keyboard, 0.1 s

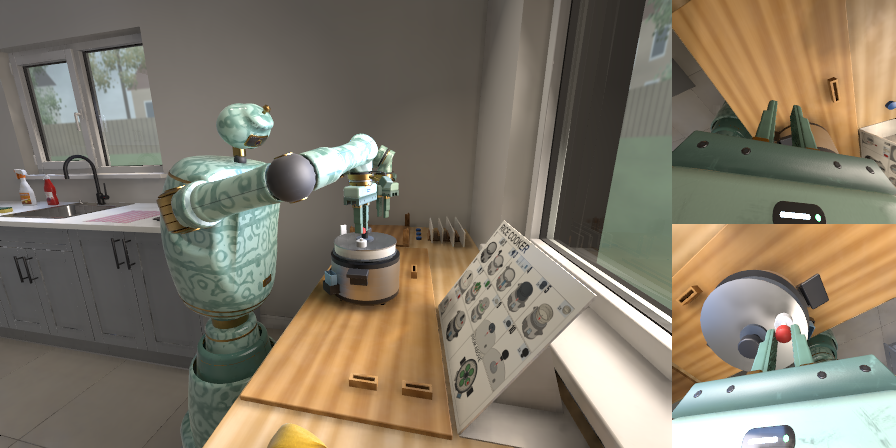R 65 216 823, 1 100 0, -53 0 -85, 21. L 171 244 1125, 0 100 0, 65 0 -76, 20. Base. Camera 457, -1 24 97, 100 3 0

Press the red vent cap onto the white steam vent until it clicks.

R> x13
